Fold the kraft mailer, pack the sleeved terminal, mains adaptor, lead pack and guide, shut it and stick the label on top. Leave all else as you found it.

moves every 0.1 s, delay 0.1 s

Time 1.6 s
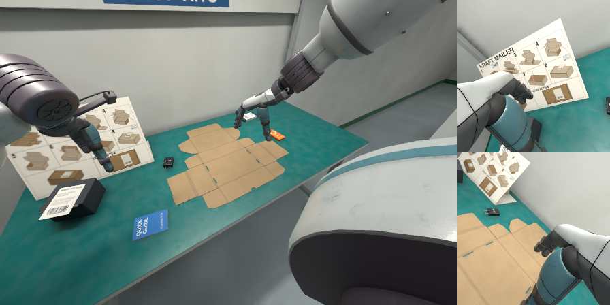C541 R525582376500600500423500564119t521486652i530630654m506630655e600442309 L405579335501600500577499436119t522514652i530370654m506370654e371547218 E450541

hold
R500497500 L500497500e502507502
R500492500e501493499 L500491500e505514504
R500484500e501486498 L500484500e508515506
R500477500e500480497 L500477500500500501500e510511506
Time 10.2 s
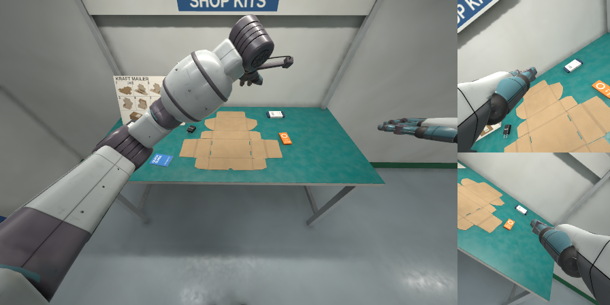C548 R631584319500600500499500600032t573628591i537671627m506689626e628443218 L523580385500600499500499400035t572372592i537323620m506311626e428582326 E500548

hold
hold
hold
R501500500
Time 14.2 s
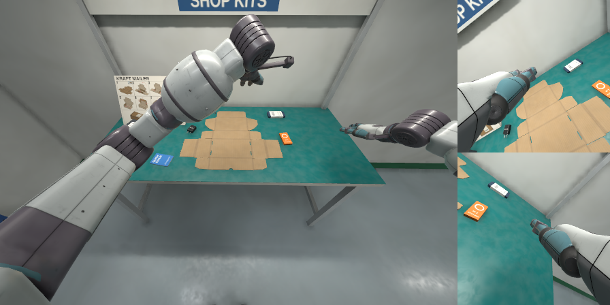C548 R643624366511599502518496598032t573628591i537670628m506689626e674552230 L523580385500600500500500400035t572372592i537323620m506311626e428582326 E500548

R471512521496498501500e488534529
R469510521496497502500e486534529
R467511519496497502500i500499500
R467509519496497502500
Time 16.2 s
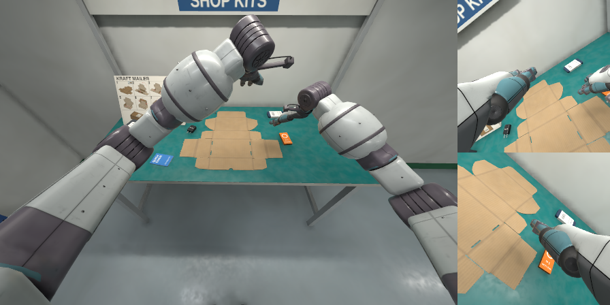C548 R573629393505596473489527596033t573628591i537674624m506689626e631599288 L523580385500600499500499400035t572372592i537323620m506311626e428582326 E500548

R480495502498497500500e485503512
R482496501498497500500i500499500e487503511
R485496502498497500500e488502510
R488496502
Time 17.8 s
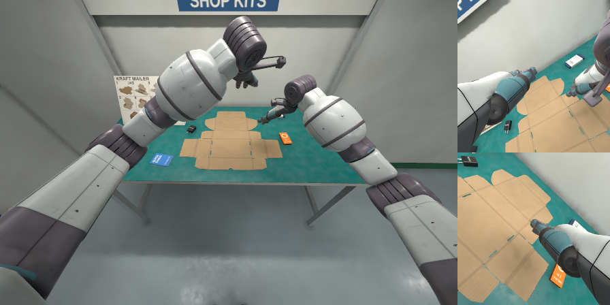C548 R561627395506595469482531593033t573628591i537672626m506689626e622600295 L516583387500600494501494400035t573372592i537323620m506311626e423581325 E500548

R499509503i501506493 L448525512494497499500e458501484
R500509502 L451528511495498499500e464510482
R500509502 L453529511496498500500e467511481
R500509502 L453530512496498500500e469511481
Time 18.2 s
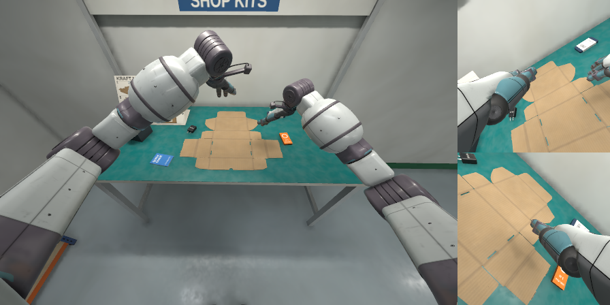C548 R562631396506595469482531593034t573628591i538674624m506689626e622601295 L496594391501599485505485401035t573372592i537323620m506311626e406579320 E500548

R500508502i500499500 L453530512496498500500e472510481
R500510501 L454534511496498500500e474511481
R500509501 L457535511496498500500e477510481
R500509501i500506493 L460539510496498500500e480511482
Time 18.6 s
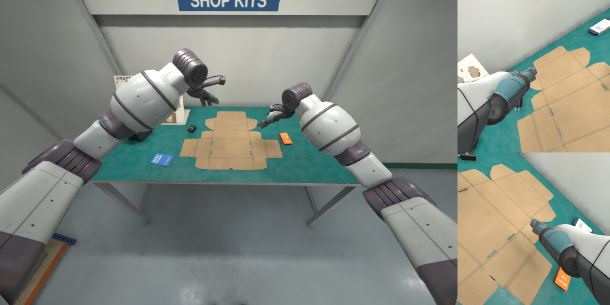C548 R562634396506595469482531593032t573628591i537671627m506689626e621602294 L476607396502598479507479402035t573372592i537323620m506311626e394583312 E500548

R501509501 L465542509496498499500e485512484
R501510500 L470548507496498500500e489514485
R500509501 L478551506496498500500e498520487
R500509500i500499500 L486554504496499500500e505524489
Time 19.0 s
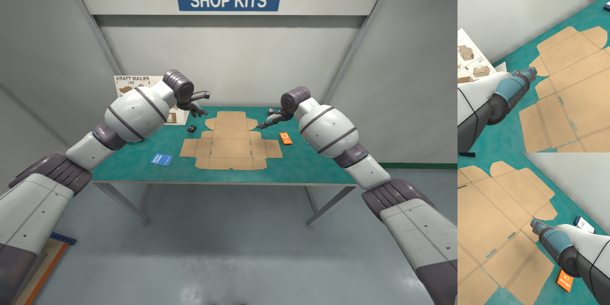C548 R562638397506595469482531593034t573628591i537675623m506689626e621603294 L462626399503596473510473404035t573372592i537323620m506311626e387588305 E500548

R500508500 L494546502497499500500
L498524501
Ri501506493
R500500499
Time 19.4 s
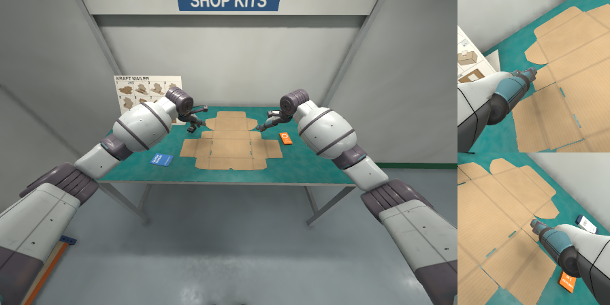C548 R562641397506595469482531593032t573628591i537671627m506689626e620604293 L459641400503595469511469406035t573372592i537323620m506311626e389596302 E500548

hold
Ri500499500
R501502501i500499500 L501502501
R502514499 L504514499
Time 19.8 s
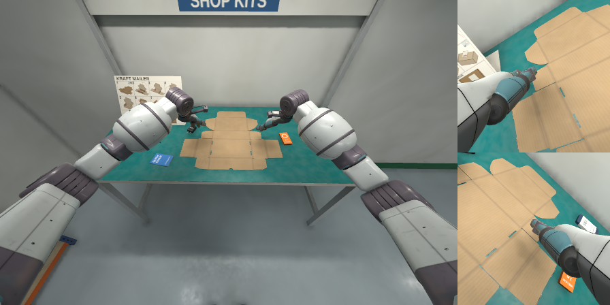C548 R562641397506595469482531593033t573628591i537673625m506689626e620604293 L459641400503595470511469405035t573372592i537323620m506311626e389596302 E500548

R503529497i501506493 L509529496
R502534496 L509534495
R501528498 L507528496
R500520498i500499500 L503521498
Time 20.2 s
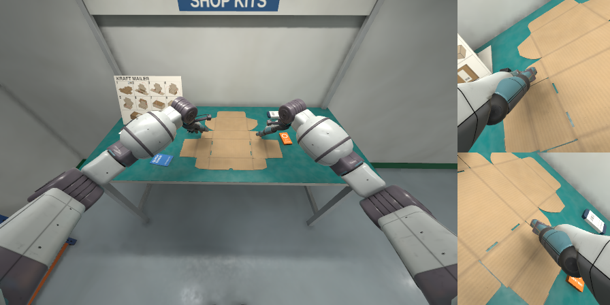C548 R562652396506595469482532593034t573628591i537675623m506689626e620608290 L462652398503595469511469406035t573372592i537323620m506311626e391600300 E500548

R499517497i500499500 L501518497
R499510498 L501510498
Ri501506493m501499502
Ri501506492
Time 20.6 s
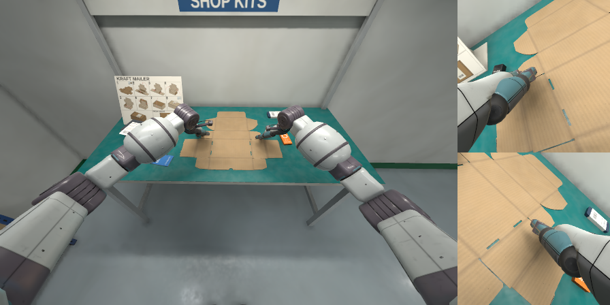C548 R562657396506596471482529594033t573628591i537672626m505690624e620610289 L463657398503595470511470405036t573372592i537323620m506309625e392603300 E500548

R500505500i501506492 L500502501
Ri500500498 L500502500m501502502
R500503494i500499500 L500502494
R499501487m501498503 L501501488e492499495
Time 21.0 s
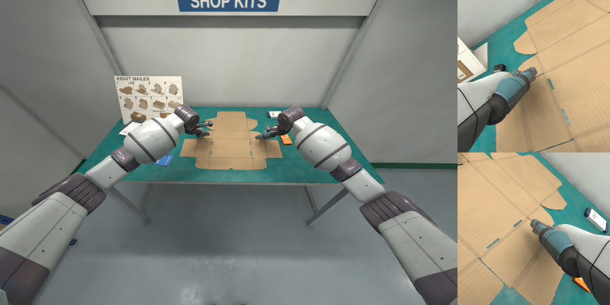C548 R562657395506596472483528594034t573628591i537674624m506691624e620611288 L463657398503596471511470405036t573372592i537323620m506309624e392604299 E500548

R499500480i501505494m501497503 L500501482m501503504
R499500476i501505493m502497503 L500500478m500504505
R499501469i501505492 L500501470m500504505
R499502462i500500499m502495506 L500500463
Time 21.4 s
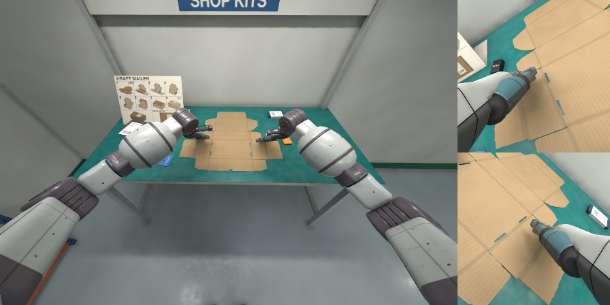C548 R562656387506596472483529594035t573628591i537675623m506692622e624612283 L464657389503596471511471405036t573372592i537323620m507308623e387604295 E500548

R499502458m501494507 L499501459m500505505
R500501457i500503496m501493508 L499501458m500505506e481502480
R499502456i500505493 L500501458e481501481
R499502457i501506492m501494507 L500501458e483501481
